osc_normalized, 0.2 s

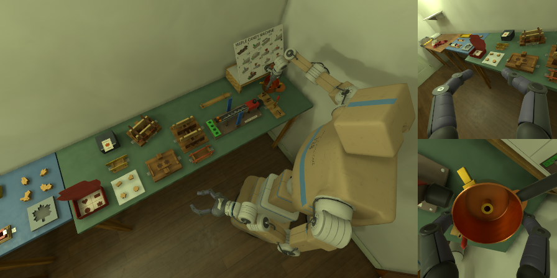R 365 -653 160, 5 -20 -98, -20 -96 18, 101, tips 0 -59 146, 0 59 147. L 482 338 364, 92 10 -37, -1 -96 -28, 51, tips 0 34 145, 0 -33 146. Base. Camera 372 470 1303, 17 -41 -89, -92 -40 1

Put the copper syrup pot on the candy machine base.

[0.254, 0.197, 0.112, -0.025, -0.018, -0.222, -0.37, 0.000, 0.000, 0.000, 0.000, 0.000, 0.000, 0.000, 0.000, 0.000, 0.000, 0.000, 0.000, 0.19, 0.000, 0.000, 0.000, 0.000, 0.000, 0.000, 0.000, 0.000, 0.000]
